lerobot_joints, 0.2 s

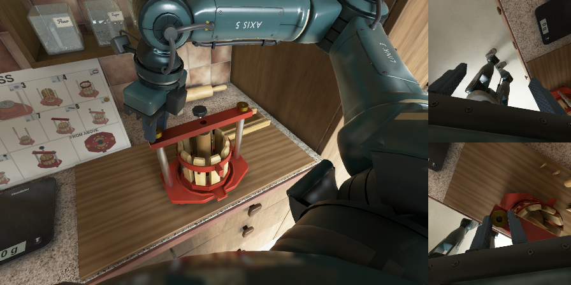R joints 107 50 -90 124 -84 83 -135, 402 -142 1150, 24 14 -96, 50 -87 0, 28. L joints 134 71 -94 127 -55 111 -78, 282 281 1244, 0 0 -100, 65 -76 0, 110. Torso joints 479. Base. Head -38 45. Camera 94 -50 1410, 56 -44 -70, -61 -79 0
{"right_j1.pos": 107.5, "right_j2.pos": 50.1, "right_j3.pos": -90.0, "right_j4.pos": 123.9, "right_j5.pos": -84.5, "right_j6.pos": 83.4, "right_j7.pos": -135.2, "right_grip.pos": 26, "left_j1.pos": 134.0, "left_j2.pos": 71.2, "left_j3.pos": -93.9, "left_j4.pos": 126.7, "left_j5.pos": -54.6, "left_j6.pos": 110.8, "left_j7.pos": -78.1, "left_grip.pos": 100, "t1.pos": 479.1, "forward.pos": 0.0, "left.pos": 0.0, "turn_left.pos": 0.0, "pan.pos": -37.8, "tilt.pos": 44.6}

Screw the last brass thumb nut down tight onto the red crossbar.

{"right_j1.pos": 107.3, "right_j2.pos": 49.9, "right_j3.pos": -90.1, "right_j4.pos": 123.9, "right_j5.pos": -84.3, "right_j6.pos": 83.4, "right_j7.pos": -135.1, "right_grip.pos": 36, "left_j1.pos": 134.0, "left_j2.pos": 71.3, "left_j3.pos": -93.9, "left_j4.pos": 126.7, "left_j5.pos": -54.6, "left_j6.pos": 110.8, "left_j7.pos": -78.1, "left_grip.pos": 100, "t1.pos": 478.9, "forward.pos": 0.0, "left.pos": 0.0, "turn_left.pos": 0.0, "pan.pos": -37.8, "tilt.pos": 44.6}
